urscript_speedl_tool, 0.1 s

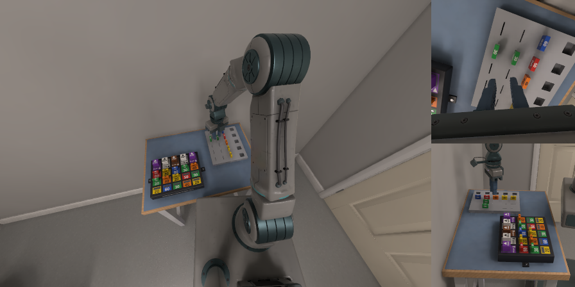R 7 613 499, -1 100 0, 80 1 60, 23. Camera 709, 0 81 59, 100 0 0

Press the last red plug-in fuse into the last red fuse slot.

speedl(in_tool([0.063, 0.191, 0.055, 0.01, 0.01, 1.03]), a=5)
rq_move(202)
